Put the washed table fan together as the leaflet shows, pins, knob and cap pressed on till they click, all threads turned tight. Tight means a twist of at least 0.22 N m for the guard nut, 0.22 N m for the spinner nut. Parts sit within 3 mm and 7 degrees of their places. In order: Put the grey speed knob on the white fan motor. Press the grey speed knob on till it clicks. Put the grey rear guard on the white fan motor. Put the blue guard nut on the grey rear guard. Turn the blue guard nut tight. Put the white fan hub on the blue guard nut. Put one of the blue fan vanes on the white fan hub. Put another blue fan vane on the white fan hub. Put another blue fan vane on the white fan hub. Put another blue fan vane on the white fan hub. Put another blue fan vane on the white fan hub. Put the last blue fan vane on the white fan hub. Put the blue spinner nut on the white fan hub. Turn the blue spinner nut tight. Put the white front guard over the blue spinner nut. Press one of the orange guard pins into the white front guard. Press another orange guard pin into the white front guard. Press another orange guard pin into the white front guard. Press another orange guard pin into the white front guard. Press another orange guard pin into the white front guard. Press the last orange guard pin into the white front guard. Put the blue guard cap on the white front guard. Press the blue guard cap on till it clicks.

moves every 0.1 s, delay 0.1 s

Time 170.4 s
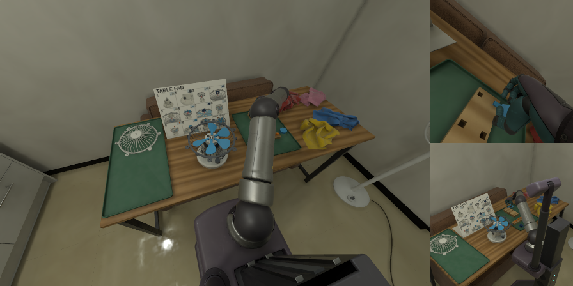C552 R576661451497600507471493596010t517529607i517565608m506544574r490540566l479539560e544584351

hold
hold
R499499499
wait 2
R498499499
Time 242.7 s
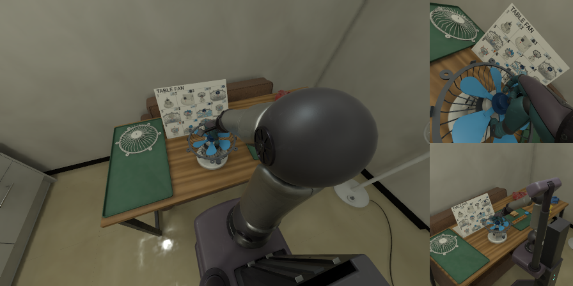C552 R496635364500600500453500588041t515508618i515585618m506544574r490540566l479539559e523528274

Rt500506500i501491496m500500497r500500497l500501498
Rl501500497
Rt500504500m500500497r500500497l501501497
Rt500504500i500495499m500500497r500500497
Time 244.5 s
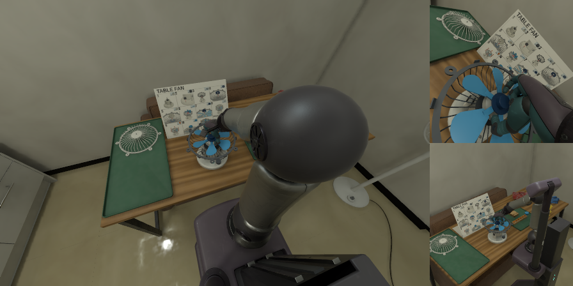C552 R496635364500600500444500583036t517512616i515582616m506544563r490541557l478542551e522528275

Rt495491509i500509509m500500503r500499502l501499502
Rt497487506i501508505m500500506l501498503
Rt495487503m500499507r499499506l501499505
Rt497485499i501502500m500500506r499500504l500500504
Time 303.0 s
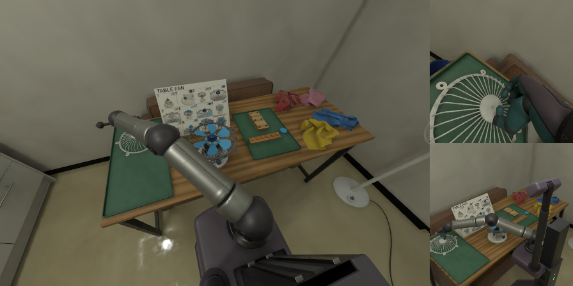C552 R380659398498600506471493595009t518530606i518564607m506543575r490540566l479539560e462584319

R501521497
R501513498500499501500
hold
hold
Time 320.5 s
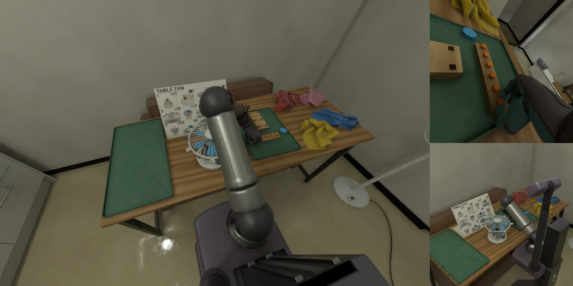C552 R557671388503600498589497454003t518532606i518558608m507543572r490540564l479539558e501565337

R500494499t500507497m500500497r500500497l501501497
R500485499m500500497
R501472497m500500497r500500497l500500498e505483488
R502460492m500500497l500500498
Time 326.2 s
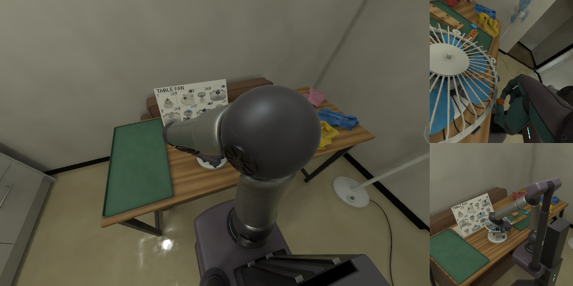C552 R497635331503600500600497503003t518533607i519558609m507545563r490543556l478542551e514529277

Rt501507497i501493497
R501497500t500499500i500501500
R502495501t500497500i499503500
R505486503t500495499i499505499
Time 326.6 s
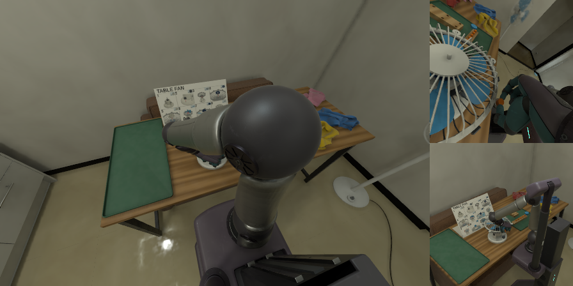C552 R497635331503600500600497503005t517532608i519559610m507545563r490543556l478542551e514529277

R510476507500502500500t500490500i499511498m500499505r500498503l501498502
R522472517500505500500t499493500i499508498m500498507r500499503l501498505
R534475529500507500500t500499499m500498507r500498506l501499504
R544482537500510500500i499500500m500500506l501499506
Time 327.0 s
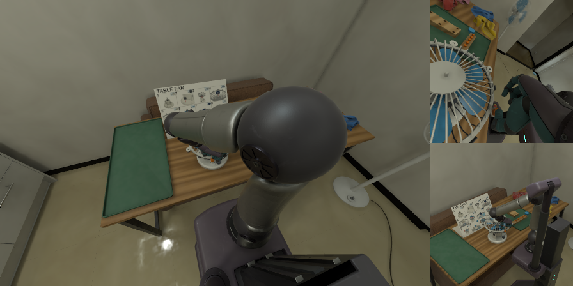C552 R502627335503600500600497500018t517523607i517568608m507544568r490542559l478540554e518528275

R548487541500511500500i500499500m500500505
R549493542500511500500t500501500r500500502l500499504
R549497542501511499500r500500502
R549501542501511499500r500500502l500500501
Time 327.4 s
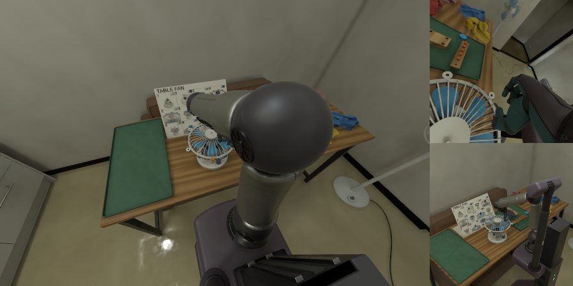C552 R518623349503600498599497487015t517526606i517568608m507543574r490541563l479539559e517529278

R549505542501511499500r500500502
R549510542501511500500
R549514541500511500500
R548518540500510500500
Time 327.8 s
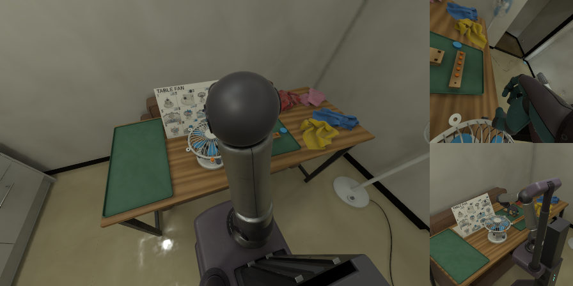C552 R535625364503600499596497473014t517526606i517568608m507543574r490541566l479539559e509532290

R546523539501510500500
R543529537501509500500
R541535534501509500500
R537541531501507500500
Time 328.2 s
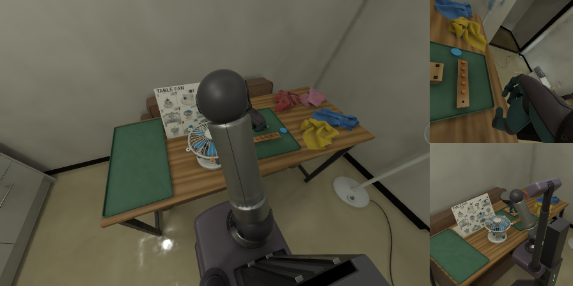C552 R551634378503600498592497462014t517526606i517568608m507543574r490541566l479539559e504540309

R534546528501506499500
R528550523501504499500
R523552519501503500500
R516547513501502500500
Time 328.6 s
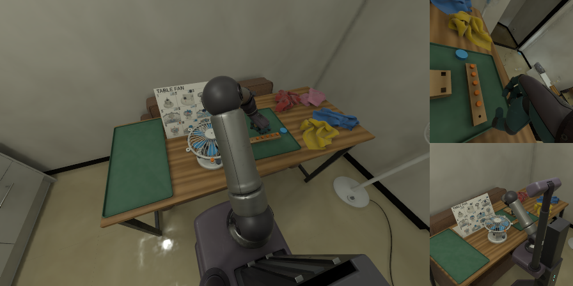C552 R563653388503600498589496455014t517526606i517568608m507543574r490541566l479539559e505555331

R511538508
R506523503
R502510501
hold
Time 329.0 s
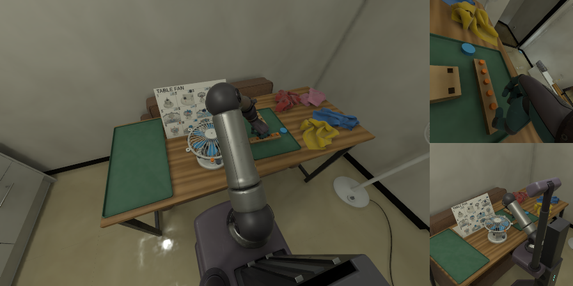C552 R566663391503600498589496454014t517526606i517568608m507543574r490541566l479539559e506561336

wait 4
R500499499
hold
hold
R499509499
R498518500
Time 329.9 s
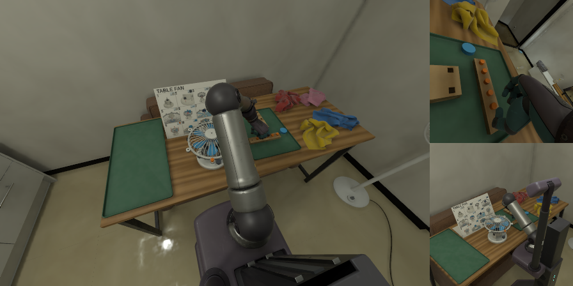C552 R566663391503600499589496454014t517526606i517568608m507543574r490541566l479539559e506562337

R498523500
R500519499
R501511499
R501505499
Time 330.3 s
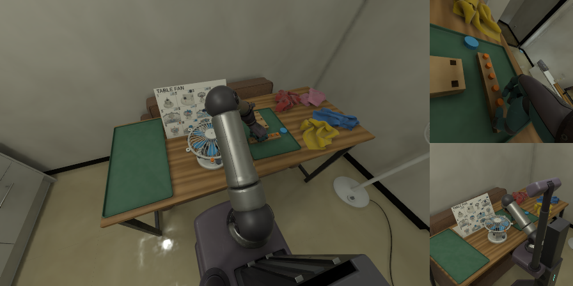C552 R565670391503600498589496454014t517526606i517568608m507543574r490541566l479539559e505565339

hold
R500500499
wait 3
Rt500505500i500495500
hold
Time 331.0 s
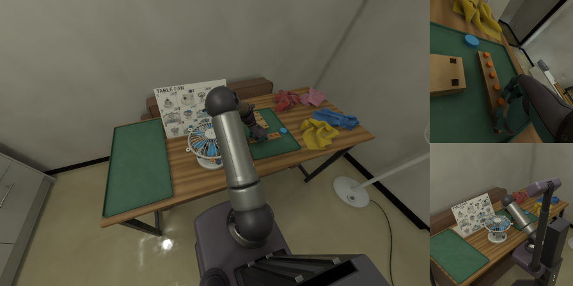C552 R565671391503600499589497454014t517526606i517568608m507543574r490541566l479539559e505566340

Ri500495500
Ri500495500
Rt500501500i500495500
Rt500502500i500495500
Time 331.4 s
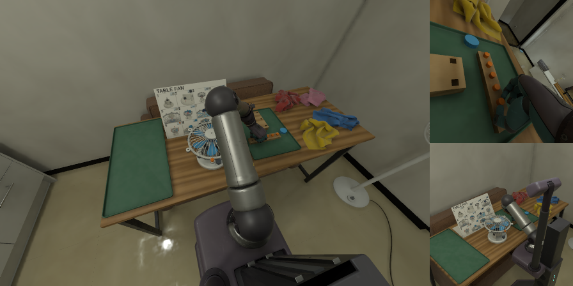C552 R565671391503600499589497454006t517531606i518561608m507543574r490541566l479539559e505566340

Rt500503500i501495500
Rt500500499i500498499
Rt501503498i501496497m500500498r500500498l500500498
Rt501506496i501494495m500500497r500500497l501500497
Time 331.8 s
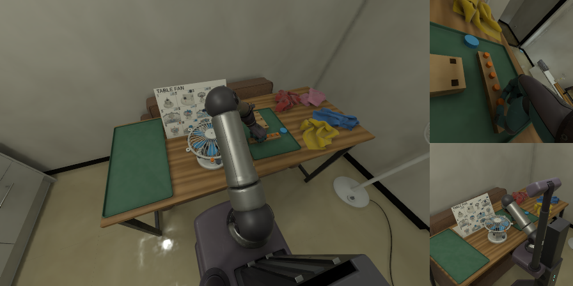C552 R565671391503600499589497454004t517531607i518558608m507543574r490541566l479539559e505566340

Rm500500497
Rt500508497i501492497m500500497r500500497l501501497
R501495499t500507497m500500497r500500497
R501487499m500500497l500500498
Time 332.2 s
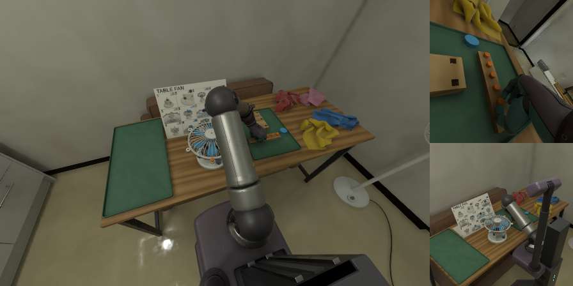C552 R565671391503600499589497454003t518533606i518558608m507543570r490541562l479539556e505566340

R499474499m500500497r500500497l500500498
R496462500
R489454500500498500500m500500497r500501497l500501498
R480449501499496500500
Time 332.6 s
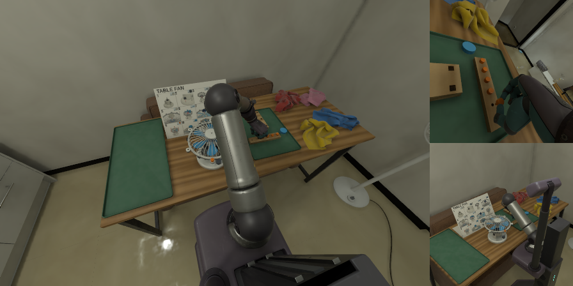C552 R564662391503600499589497454003t518533606i518558608m507543567r490541559l479540553e505562337

R471449501499494500500i502492495m500500497l500501498e494473472
R463451501500492500500m500501498r499501498
R457455501500490500500
R453460502500489500500
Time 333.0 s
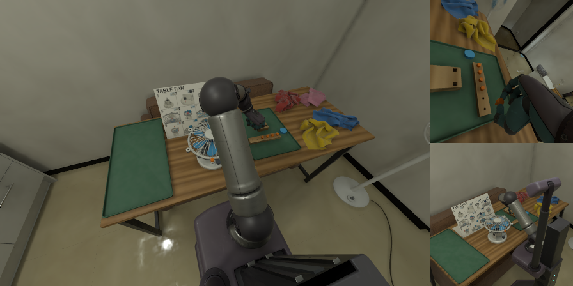C552 R554644392503600499592496461003t518533607i519558608m507544564r490542556l478541551e503553327

R449464502500488500500
R447468502500488500500
R445471502500487501500
R444474502500487501500
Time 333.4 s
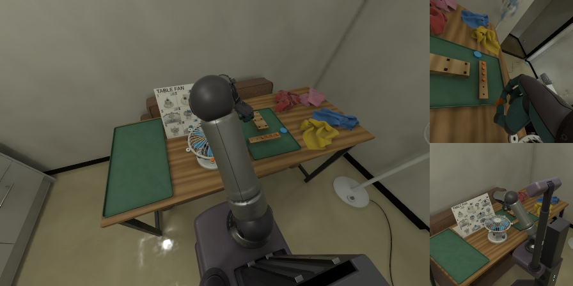C552 R536632393504600499597496475003t518533606i519558608m507544563r490542556l478541551e499547317

R442478503500487500500
R441483502500487500500
R440489503500487500500
R441496502500488501500
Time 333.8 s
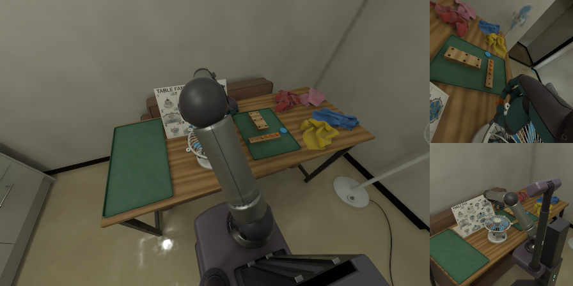C552 R515624394504600500600496491003t518533606i519558608m507544563r490542556l478541551e494545311

R448504502500490500500
R460513501
R475514501500496500500
R489509500
